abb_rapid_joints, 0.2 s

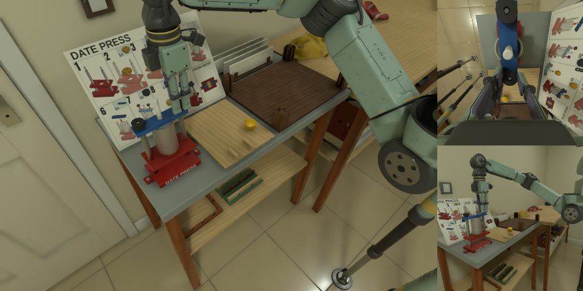R joints 28 121 -82 82 -59 101 166, 716 175 210, 0 0 -100, 96 -28 0, 27. Torso joints 608. Base. Camera 331 482 575, 44 -51 -74, -78 -62 -4
MoveAbsJ [27.7,121.4,-82.0,81.8,-59.4,101.0,165.8], vmax, fine, tool0;
g_MoveTo 27.4;
Set_torso [608.2];
Set_base [0.0,0.0,0.0];

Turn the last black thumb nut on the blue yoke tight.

MoveAbsJ [27.6,121.1,-81.6,81.7,-59.8,101.4,162.9], vmax, fine, tool0;
g_MoveTo 37.6;
Set_base [0.0,-0.1,0.0];
